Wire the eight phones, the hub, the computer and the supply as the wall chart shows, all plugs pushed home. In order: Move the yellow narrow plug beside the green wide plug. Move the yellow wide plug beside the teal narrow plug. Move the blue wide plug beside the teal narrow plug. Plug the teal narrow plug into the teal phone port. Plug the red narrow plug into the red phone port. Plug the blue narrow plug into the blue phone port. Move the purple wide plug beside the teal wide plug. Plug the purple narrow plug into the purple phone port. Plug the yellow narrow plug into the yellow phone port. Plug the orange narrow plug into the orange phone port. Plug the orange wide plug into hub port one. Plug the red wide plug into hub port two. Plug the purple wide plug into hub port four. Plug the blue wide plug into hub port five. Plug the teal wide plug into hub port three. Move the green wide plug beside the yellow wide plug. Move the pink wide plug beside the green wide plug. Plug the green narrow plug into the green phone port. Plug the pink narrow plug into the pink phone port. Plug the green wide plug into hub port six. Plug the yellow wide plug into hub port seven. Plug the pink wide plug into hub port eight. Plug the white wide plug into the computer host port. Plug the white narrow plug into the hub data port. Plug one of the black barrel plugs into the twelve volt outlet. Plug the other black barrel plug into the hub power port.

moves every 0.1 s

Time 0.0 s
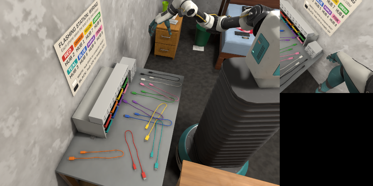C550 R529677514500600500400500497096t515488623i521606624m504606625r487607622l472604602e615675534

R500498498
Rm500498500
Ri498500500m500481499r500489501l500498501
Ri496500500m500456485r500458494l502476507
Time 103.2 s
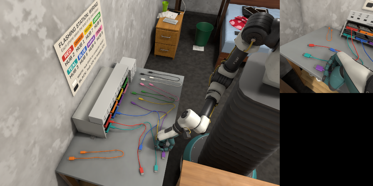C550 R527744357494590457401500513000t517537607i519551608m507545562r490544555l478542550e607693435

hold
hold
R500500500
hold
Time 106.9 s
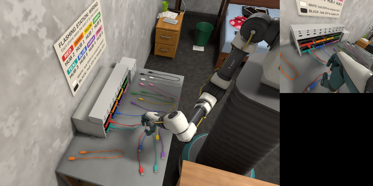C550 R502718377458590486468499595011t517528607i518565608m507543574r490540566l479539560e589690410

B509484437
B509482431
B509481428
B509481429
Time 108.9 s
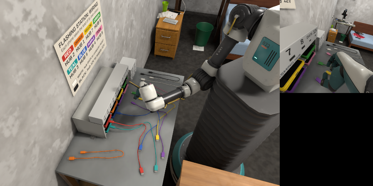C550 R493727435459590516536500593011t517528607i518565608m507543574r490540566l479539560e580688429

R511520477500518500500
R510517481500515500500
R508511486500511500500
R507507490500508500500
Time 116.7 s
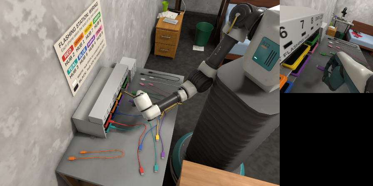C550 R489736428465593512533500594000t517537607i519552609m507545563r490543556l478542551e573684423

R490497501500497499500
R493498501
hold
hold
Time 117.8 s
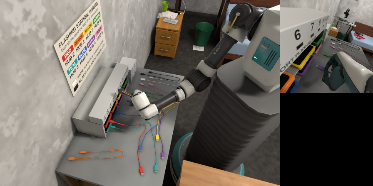C550 R486736428466593511531500595000t517537607i519552609m507545563r490543556l478542551e571682423

R497498500498499496500
R495497501498499495500
R495498501498499494500
R495498501499499494500
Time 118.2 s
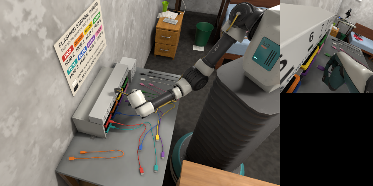C550 R484736429473596508529500596000t517537607i519552609m507545563r490543556l478542551e567680423

R495497501499500494500
R494497501499500495500
R494497501499500497500
R494498501
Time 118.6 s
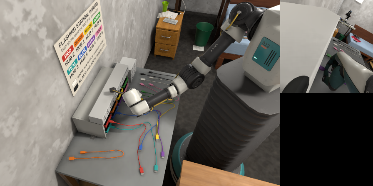C550 R482736429479598507529500596000t517537607i519552609m507545563r490543556l478542551e561676422

R495498502
R495498501
R495497502t502512493i503488491
R493497502t502514492i503486490
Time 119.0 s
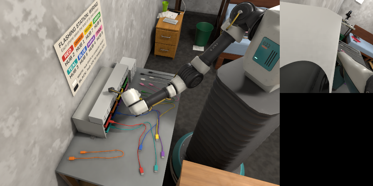C550 R480736429480598507529500596000t516538606i519552609m507545563r490543556l478542551e559675422

R492497502t503516490i504485488
R493497502t503518489i504483487
Rt504519487i505481485
Rt504520486
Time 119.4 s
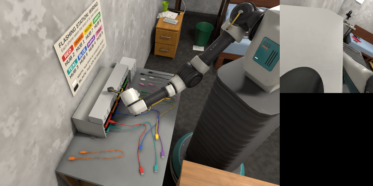C550 R479736430479598506529500596000t516538606i519552609m507545563r490543556l478542551e558674422

Ri505481484
hold
hold
Rt504518488i504483486m500500501r500500501l501499501
R499497500t503508494i502494493m500501503r500500503
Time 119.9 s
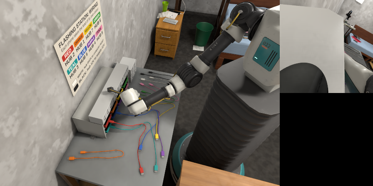C550 R479736430479598507529500596000t516538606i519552609m507545563r490543556l478542551e558674421

Rt501496499i499508498m500497507r500496506l501497505
R500497500t501491501i499512499m500497509r500496506l501498507
R501497500t501489503i498513501m500499508r500499506
R504497499t501491503i498508501l500500503
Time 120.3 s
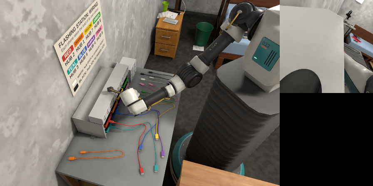C550 R479736430479598507529500596004t517533606i519561607m507542572r490539563l479539557e558674422

R505495498t500497500i499502500r500500502l500500502
R507491497t500501499i500499500r500500501
R512486496r500500501
R518483496
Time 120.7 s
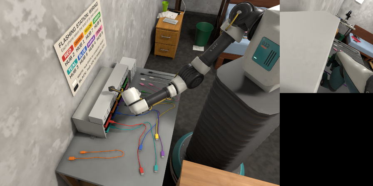C550 R482733429479598507529500596011t518528607i518565608m507543574r490540566l479539560e561677422

R528487500501503503500
R538495505502507506500
R544504510503510509500
R543509513504512510500
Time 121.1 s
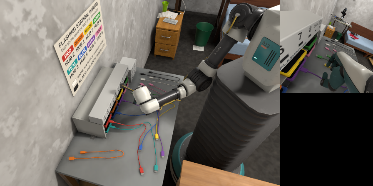C550 R493730430474596509535500594011t518528607i518565608m507543574r490540566l479539560e576686426

R539510512504511509500
R533509510504509508500
R524506507504507506500
R516504505503505504500
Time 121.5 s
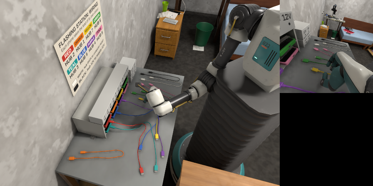C550 R509734436463591520549501587011t518529607i518565608m507543574r490540566l479539560e589691428

R508501502
hold
hold
hold
hold
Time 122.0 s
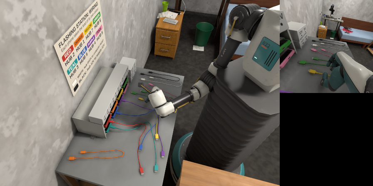C550 R511735436462590522551500586011t518529607i518565608m507543574r490540566l479539560e591691429

R494505501500503500500
R488511503500507500500
R484516505500508500500
R485517504500508500500
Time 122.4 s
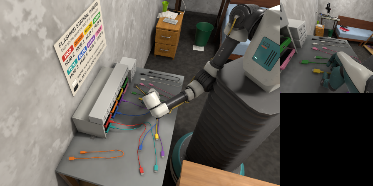C550 R506741438464590526558500581011t518529607i518565608m507543574r490540566l479539560e584689428

R491515503500506500500
R496511501
R500505500
R501501500500500500500
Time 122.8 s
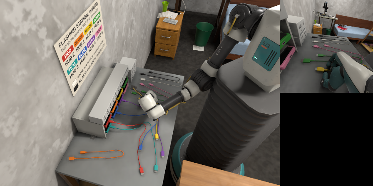C550 R504745439465590527562500579010t518529606i518565608m507543574r490540566l479539560e578687428

hold
Rt499500500
Rt499504500i500495500
R502500499
hold
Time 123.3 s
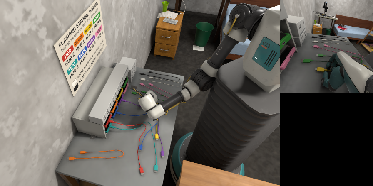C550 R503745439465590527562500579008t518530606i518562608m507543574r490540566l479539560e578687428

Rt500503500i501495500
hold
Rt500502500i501495500
Rt499503500i500495500
